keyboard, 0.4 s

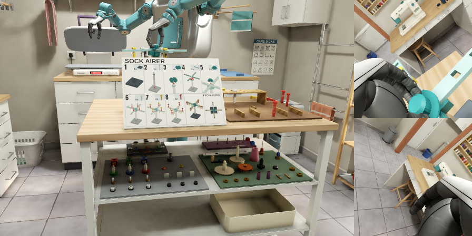R -547 -27 1863, -3 100 -4, -59 -5 -81, 27, tips 15 18 124, 15 76 125, 6 44 75. L -112 15 1475, 0 100 -1, 94 0 35, 28, tips 15 -26 125, 24 -69 125, 6 -67 126. Base. Camera 1208, 1 27 96, 100 -2 0

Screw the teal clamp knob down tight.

R> x1 L> e13 x17 thumb 1 -13 -3 index -1 2 -1 middle 0 2 -2
